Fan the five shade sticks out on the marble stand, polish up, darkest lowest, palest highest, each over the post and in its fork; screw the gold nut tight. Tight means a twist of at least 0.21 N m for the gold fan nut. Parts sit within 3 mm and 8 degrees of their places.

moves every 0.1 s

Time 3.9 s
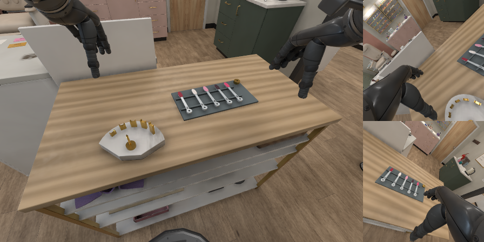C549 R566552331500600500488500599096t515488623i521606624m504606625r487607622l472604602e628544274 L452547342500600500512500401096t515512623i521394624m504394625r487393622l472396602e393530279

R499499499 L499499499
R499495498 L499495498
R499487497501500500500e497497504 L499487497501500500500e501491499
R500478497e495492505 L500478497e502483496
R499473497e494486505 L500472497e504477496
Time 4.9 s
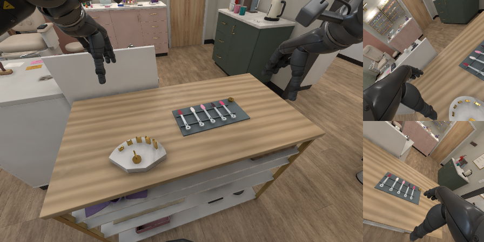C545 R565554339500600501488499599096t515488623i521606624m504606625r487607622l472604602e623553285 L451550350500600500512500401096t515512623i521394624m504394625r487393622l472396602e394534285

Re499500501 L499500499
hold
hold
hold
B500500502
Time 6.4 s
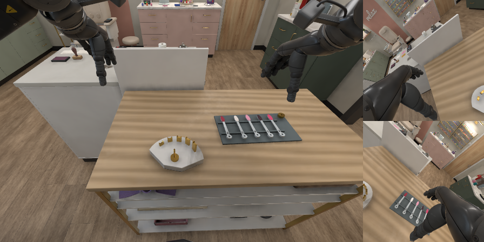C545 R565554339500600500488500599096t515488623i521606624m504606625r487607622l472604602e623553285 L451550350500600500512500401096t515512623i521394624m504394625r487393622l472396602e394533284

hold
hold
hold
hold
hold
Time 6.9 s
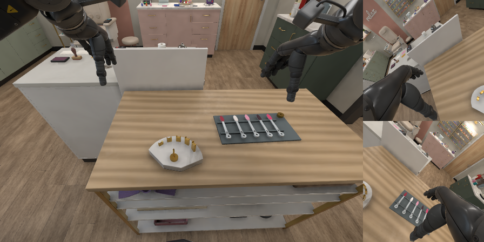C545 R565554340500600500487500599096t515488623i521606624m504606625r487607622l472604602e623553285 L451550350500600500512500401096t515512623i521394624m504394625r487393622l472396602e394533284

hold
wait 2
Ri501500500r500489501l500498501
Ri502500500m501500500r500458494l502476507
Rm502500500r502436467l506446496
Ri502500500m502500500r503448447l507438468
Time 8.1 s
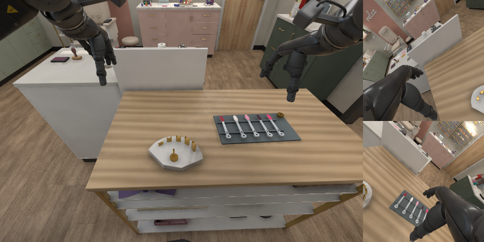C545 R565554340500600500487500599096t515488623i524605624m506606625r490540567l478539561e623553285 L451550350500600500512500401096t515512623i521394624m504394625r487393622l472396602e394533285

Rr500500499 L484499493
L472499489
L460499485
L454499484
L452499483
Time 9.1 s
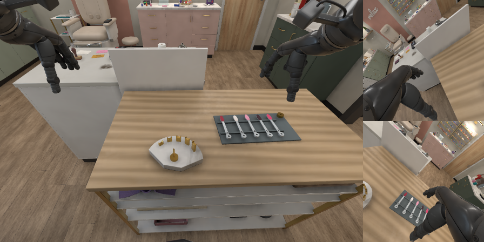C545 R565554340500600500487500599096t515488623i524605624m506606625r490540566l479539560e623553285 L427550342500600500512500401096t515512623i521394624m504394625r487393622l472396602e379538269

hold
hold
hold
hold
L500498498
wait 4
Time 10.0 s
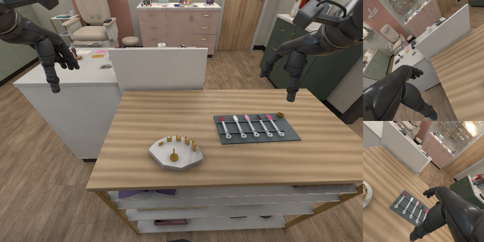C545 R565554340500600500487500599096t515488623i524605624m506606625r490540566l479539560e623553285 L427550342500600500512500401096t515512623i521394624m504394625r487393622l472396602e379538269

R499500499
R496501499499499502500
R493503499498499504500
R489505498497498506500e501499498
R486507498496498507500e502498497
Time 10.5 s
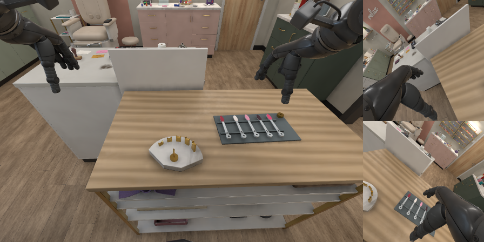C545 R561556339494600496485503599096t515488623i524605624m506606625r490540566l479539560e623554285 L427550342500600500512500401096t515512623i521394624m504394625r487393622l472396602e379538269

R483508497495498509500e503501497
R480509496494498512500e502504498
R476510495492498514500e503504497
R474509494491498517500e502501496
R472510492489499519500e503502495
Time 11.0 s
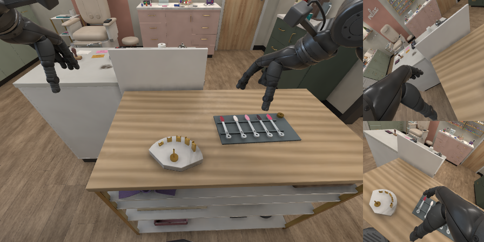C545 R548561337470594482480512597096t515488623i524605624m506606625r490540566l479539560e624554284 L427550342500600500512500401096t515512623i521394624m504394625r487393622l472396602e379538269

R471508491487501521500e503502495
R469506491485502523500e503504496
R468503492482504525500e504504495
R470501493480506527500e503504495
R472496496477509529500e504503493
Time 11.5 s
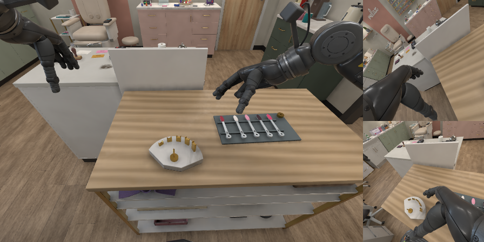C545 R531562332433563461477532592096t515488623i524605624m506606625r490540566l479539560e625555282 L427550342500600500512500401096t515512623i521394624m504394625r487393622l472396602e379538269

R475494500475512530500e504502493
R479490506472515532500e504503493
R486490514470518532500e505505492
R494491524467521533500e504504493
R503494533465524532500e504503493
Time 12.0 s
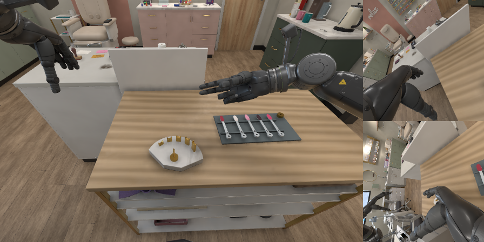C545 R522555341404494472475564573096t515488623i524605624m506606625r490540566l479539560e627557279 L427550342500600500512500401096t515512623i521394624m504394625r487393622l472396602e379538269

R513501541463528532500e504505492
R524511548462532531500e505505490
R537521553461535531500e505502490
R547524556464536530500e504500493
R554519556470536527500e502499497
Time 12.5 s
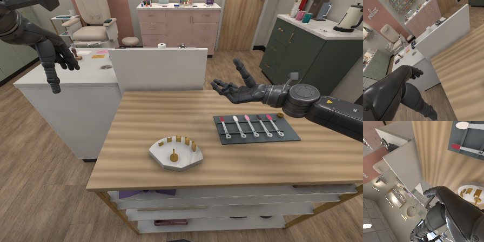C545 R541562370428449547465585539096t515488623i524605624m506606625r490540566l479539560e629559275 L427550342500600500512500401096t515512623i521394624m504394625r487393622l472396602e379538269

R555512554476535523500 L499499499
R557510549479534520500
R558514541479533519500e497495506
R562522534477533517500e497495506
R561531524475532516500
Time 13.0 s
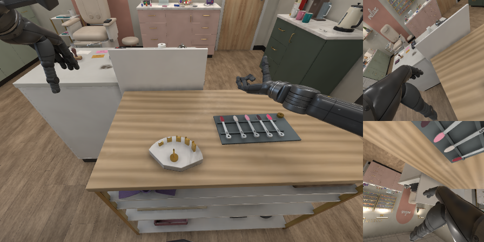C545 R574573395488463592455585528096t515488623i524605624m506606625r490540566l479539560e628557277 L427550342500600500512500401096t515512623i521394624m504394625r487393622l472396602e379538269

R559535514475531514500
R555539504473531514500
R549540495472529513500
R541537488473525512500
R531530485475520511500e496491507
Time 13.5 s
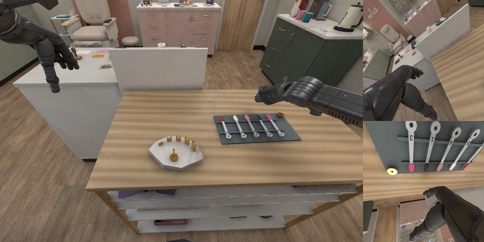C545 R602595394539512591446583512096t515488623i524605624m506606625r490540566l479539560e627554280 L427550342500600500512500401096t515512623i521394624m504394625r487393622l472396602e379538269

R522524484476517512500e495488508
R515517483477514512500e495487507
R510513481478512512500e495488507
R506509480480511512500e495488507
R502505479481510513500e496489506
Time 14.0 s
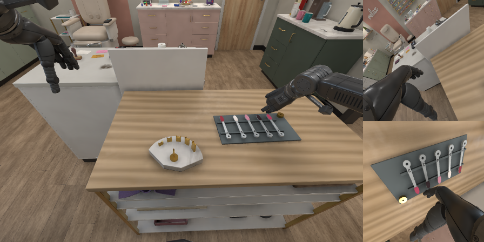C545 R609605384551554567430571496096t515488623i524605624m506606625r490540566l479539560e624548283 L427550342500600500512500401096t515512623i521394624m504394625r487393622l472396602e379538269

R498500479482508514500e495488505 Le500501500
R494496480483506514500e495488504
R492491482485505514500e495488505
R490488484486504514500e495489504
R489486485487503515500e495488503
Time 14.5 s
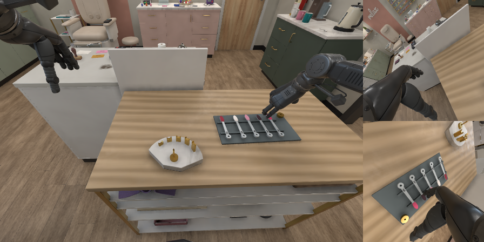C545 R605603374538581544414548486096t515488623i524605624m506606625r490540566l479539560e622542285 L427550342500600500512500401096t515512623i521394624m504394625r487393622l472396602e379538269

R488484486489502514500e496489502
R489483486491501513500e498491500
R489485485491501513500e498493501
R490488484490501513500e498494500
R491490483490500512500e498495502
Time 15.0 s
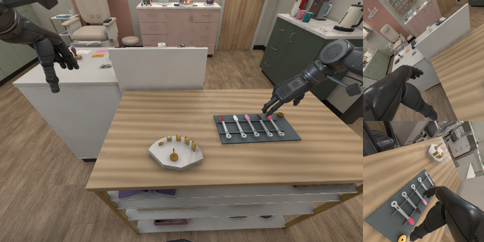C545 R599597366518594528405523481096t515488623i524605624m506606625r490540566l479539560e621537285 L427550342500600500513500401096t515512623i521394624m504394625r487393622l472396602e379538269

R493492482490500511500e500498500
R494495482490500510500e500499499
R495495484491500508500
R496495486493500507500
R496495489494500506500
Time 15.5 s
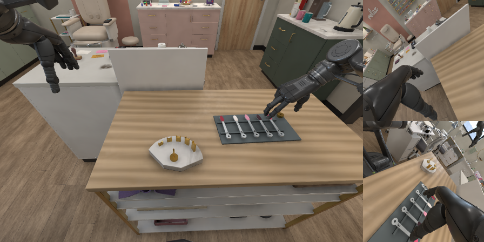C545 R596595357502599513402505479096t515488623i524605624m506606625r490540566l479539560e622537284 L427550342500600500512500401096t515512623i521394624m504394625r487393622l472396602e379538269

R497496491496500505500e500499501
R497496494497500503500
R498497496499500502500
R499498498
R500499499500500500500
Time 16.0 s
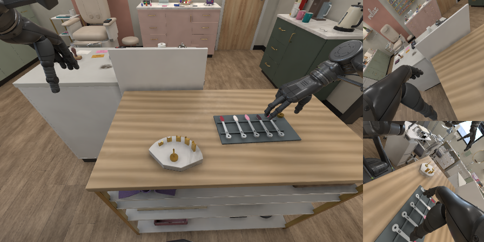C545 R595594356498599510402500479096t515488623i524605624m506606625r490540566l479539560e622537284 L427550342500600500512500401096t515512623i521394624m504394625r487393622l472396602e379538269

hold
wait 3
R499497498
R499497497
hold
R499498499
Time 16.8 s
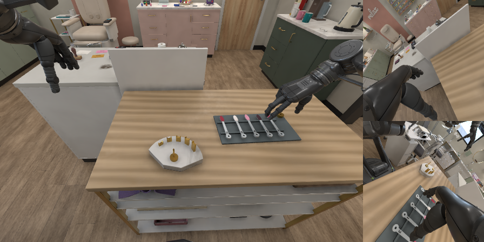C545 R595593355498599510402500479096t515488623i524605624m506606625r490540566l479539560e622537284 L427550342500600500512500401096t515512623i521394624m504394625r487393622l472396602e379538269

hold
hold
R499507499t500505501i500491501m500494500
R499514499t500511501i500486501m500489500e502510500
R500517498t500511501i500486500m500488500e503514501
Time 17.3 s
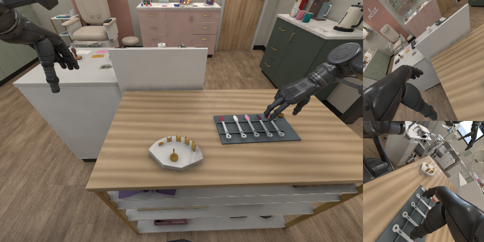C545 R595597355498600510402500479091t515493624i524597626m506601625r490540566l479539560e622539284 L427550342500600500512500401096t515512623i521394624m504394625r487393622l472396602e379538269

R500516499t500513500i500489500m500488500e502513502
R500515499t500512500i500488500m500488500e502513502
R499513499t500513500i500487500m500488500e503513499
R499513498t500513500i500488500m500488500
R499512498t500512500i500488500m500488500
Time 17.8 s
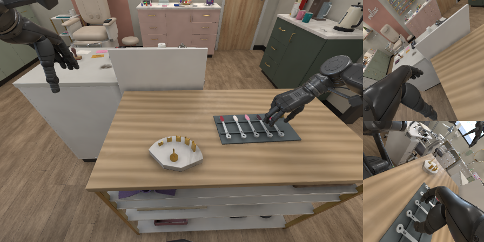C545 R595605355498600510402500479053t515512624i524577625m506582625r490540566l479539560e623545284 L427550342500600500512500401096t515512623i521394624m504394625r487393622l472396602e379538269

R499511499t500510500i500490500m500488500
R499510499t500509500i500495500m500489500
R499510499t500508500i500497500m500495500
R500508499t500503500m500496500
R500507499m500499500
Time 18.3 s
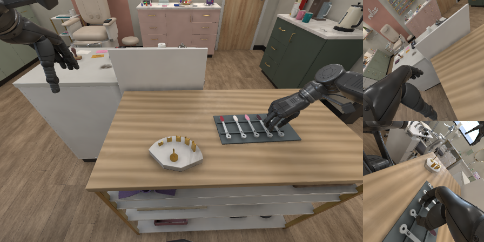C545 R595611355498600510402500479028t515525624i524568625m506569625r490540566l479539560e623547285 L427550342500600500512500401096t515512623i521394624m504394625r487393622l472396602e379538269

R499507499t500503499i500497499m500496499r500500499l500500499
R499506499t500502500i500499500m500499500r500501500
R499505499t500503500i500498500m500498500
R499504499t500500501i500501500m500501500e500506501
R499503499i500501500
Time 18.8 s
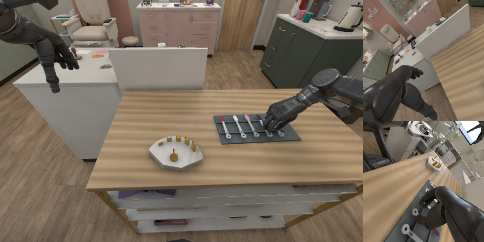C545 R595615355498600510402500479024t515527624i524566625m506566625r490541566l479539559e623549285 L427550342500600500512500401096t515512623i521394624m504394625r487393622l472396602e379538269

R500502498t500499500
R500501499
hold
R499500499
hold
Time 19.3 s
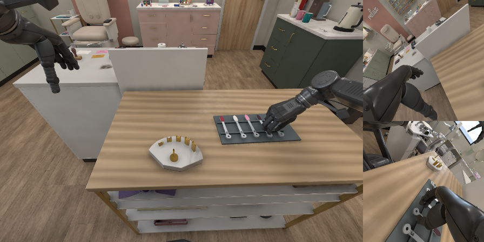C545 R595616355498600510402500479026t515526624i524567625m506567625r490541566l479539559e623550285 L427550342500600500512500401096t515512623i521394624m504394625r487393622l472396602e379538269

hold
hold
R500504498
R500509498500499500500
R500513498
R499512499
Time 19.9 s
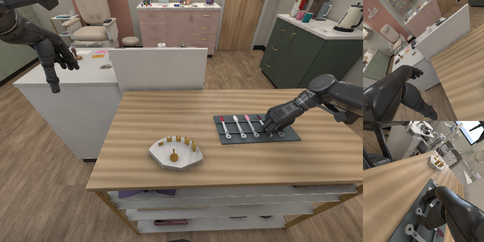C545 R595620355498600510402500478026t515526624i524567625m506567625r490541566l479539559e622551286 L427550342500600500512500401096t515512623i521394624m504394625r487393622l472396602e379538269

R499510498
R499505499
hold
R500499499
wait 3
Rt500503500i500498500m500498500
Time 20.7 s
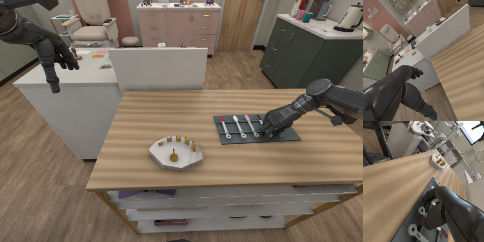C545 R595623355498600510402500478026t515526624i524567625m506567625r490541566l479539559e622553286 L427550342500600500512500401096t515512623i521394624m504394625r487393622l472396602e379538269

Rt500505500i500496500m500496500
Rt500505500i500495500m500496500
Rt500505500i500495500m500496500
Rt500504500i500495500m500496500
Rt500499500i500495500m500496500
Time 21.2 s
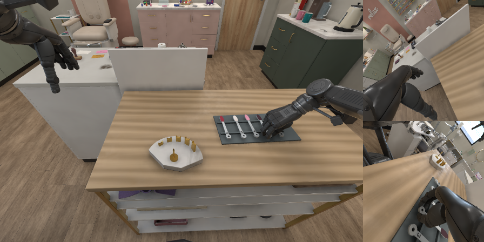C545 R595623355498600510402500478015t515531625i524561626m506562625r490541566l479539559e622553286 L427550342500600500512500401096t515512623i521394624m504394625r487393622l472396602e379538269

Rt500503499i499499500m500499500
Rt501511496i499497498m500497498r500500498l500500499
Rt502518494i499495497m500495497r500500497l501500497
Rt501518494i499492497m500493497
Rt501515495m500493497r500500497
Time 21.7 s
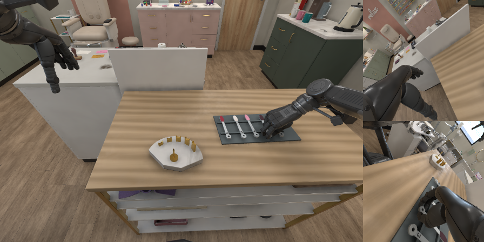C545 R595623355498600510402500478012t516534623i524561625m506562625r490540563l479539557e622553286 L427550342500600500512500401096t515512623i521394624m504394625r487393622l472396602e379538269

Rr500500497l501500497
R499497499
R499494499r500500497
R499490499r500500497l500500498
R498482498
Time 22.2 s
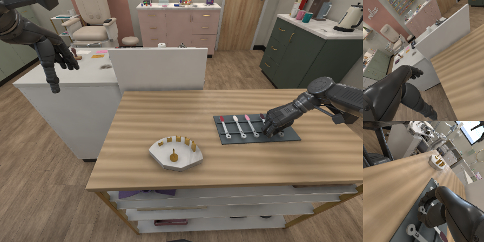C545 R595620355498600510402500478012t516534623i524561625m506561625r490540559l479539553e623552286 L427550342500600500512500401096t515512623i521394624m504394625r487393622l472396602e379538269

R494474497
R482469494500498500500r500501498l500501499
R468469490500495500500e502487497
R457475487500492500500e498488502
R451481485500490500500e496490505
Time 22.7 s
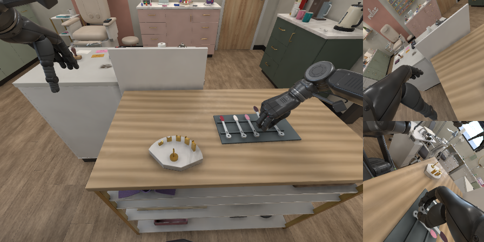C545 R581607351497600510405500470012t516534623i524561625m506561625r490541557l479540552e624547284 L427550342500600500512500401096t515512623i521394624m504394625r487393622l472396602e379538269

R447484484500488500500t500514496r499501499l500501499e494492509
R448486483500488500500e490493512
R447487483500488500500e488490513
R448488484500489501500r500502499l500501500
R448491484499489501500
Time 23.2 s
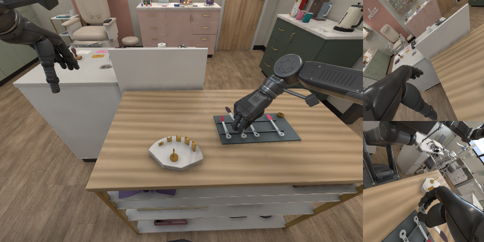C545 R554601343495599509413500451012t515534624i524560625m506561625r490543556l478541551e618542290 L427550342500600500512500401096t515512623i521394624m504394625r487393622l472396602e379538269

R447494483499488501500
R447496483500488500500e476492522
R447498483500489500500e473492523
R447499483500489500500e469493524
R447499483500488501500e468496523
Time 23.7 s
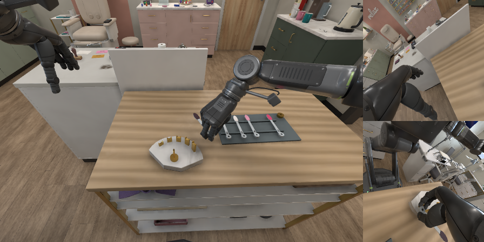C545 R526600334494600507425500433012t515534624i524560625m506561625r490543556l478542551e605539302 L427550342500600500512500401096t515512623i521394624m504394625r487393622l472396602e379538269

R448499483500488501500e464497523
R449499484500489501500e461497522
R450499484500491501500
R455499486501494501500
R466503489501496500500
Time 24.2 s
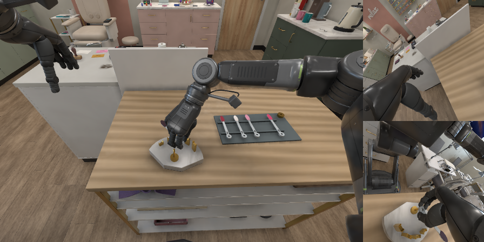C545 R500600327493600506437500422012t515534624i524560625m506561625r490543556l478542551e586538313 L427550341500600500512500401096t515512623i521394624m504394625r487393622l472396602e379538269

R478505492e481500507
R489507495500500501500
R497507498
hold
hold
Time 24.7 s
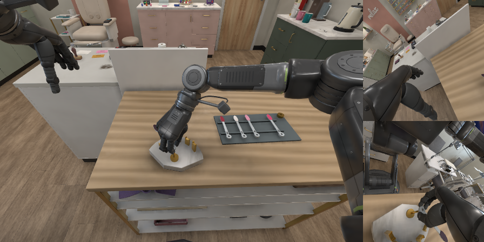C545 R496603326492600506438500422012t515534624i524560625m506561625r490543556l478542551e581539315 L427550342500600500512500401096t515512623i521394624m504394625r487393622l472396602e379538269

R501499499
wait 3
R502499500
R503499500
hold
hold
